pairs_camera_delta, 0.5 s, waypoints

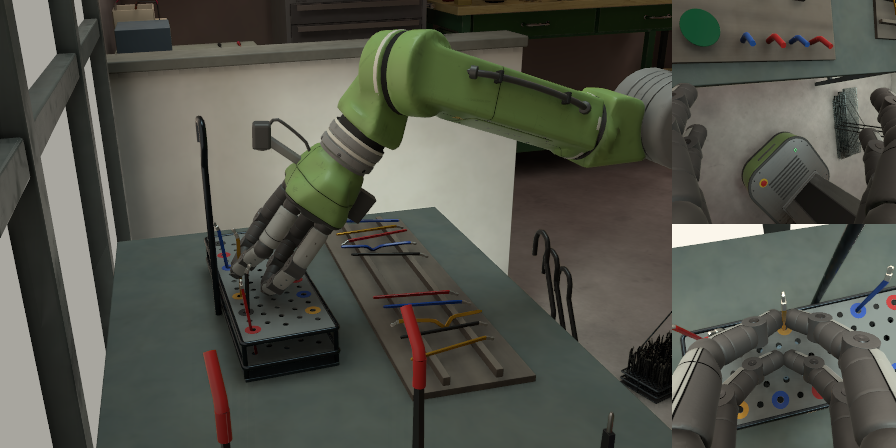R -82 49 761, -59 76 26, -8 -38 92, 0, tips 18 -7 147, 18 8 147, -18 6 146, -18 -8 146. L 373 113 376, -46 64 61, -8 -72 69, 126, tips 18 74 147, 18 -74 147, -18 -74 147, -18 74 147. Base. Camera 394, -3 -93 -37

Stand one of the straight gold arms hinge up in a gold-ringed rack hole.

R: position x=+0 y=+0 z=+0 rotation rx=+0.0 ry=+0.7 rz=-1.6 thumb thumb_x=+0 thumb_y=+3 thumb_z=-2 index index_x=+0 index_y=-5 index_z=-2 middle middle_x=+0 middle_y=-2 middle_z=-1 ring ring_x=+0 ring_y=+3 ring_z=-1 | L: position x=+0 y=+0 z=-1 rotation rx=+0.0 ry=+0.0 rz=+0.1 | base forward=+0 left=+0 turn_left=+0.0
